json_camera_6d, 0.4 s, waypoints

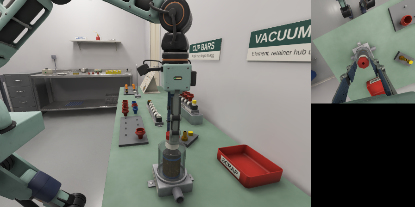R 47 77 415, 0 96 28, -3 -28 96, 50. Camera 366, 0 -96 -29
{"arm": {"position": [0.047, 0.077, 0.415], "rotation": [-1.000, 0.010, -0.029, -0.030, -0.285, 0.958], "gripper": 0.050}}

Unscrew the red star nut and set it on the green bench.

{"arm": {"position": [0.047, 0.077, 0.415], "rotation": [-0.989, -0.040, 0.144, 0.149, -0.283, 0.947], "gripper": 0.050}}
